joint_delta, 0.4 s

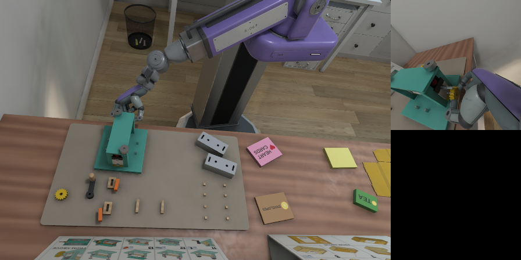R joints 83 63 39 64 -31 -2, 257 -575 33, 84 -3 -55, -21 -94 -26, 6, tips 18 29 104, 18 67 105, 7 33 70, -8 28 64, -17 31 56. Torso joints 697. Base. Camera 785 -605 766, -53 28 -81, 23 96 18

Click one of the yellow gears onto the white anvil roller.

R489502503495508511494t500504498i501494498m500500500r500500499l501500501 B500500500
